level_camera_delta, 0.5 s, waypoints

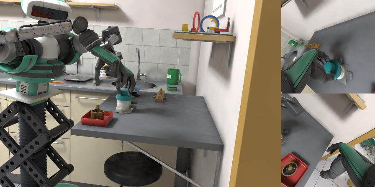R -102 168 935, 1 100 1, 100 -1 -2, 70, tips 15 4 124, 24 89 126, 6 89 125, -10 40 66, -22 39 59. L -59 250 1204, 1 100 -1, -83 0 -56, 44, tips 15 -18 124, 21 -76 126, 4 -76 125, -12 -77 122, -28 -78 109. Base. Camera 348, 1 21 98, 100 -6 0

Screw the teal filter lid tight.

R500500500500500500499t500500500i500500500m500500500r500500500l501500499 L499501500501434501489t500495500i500506500m500504500r500505500l500506500 B500500500
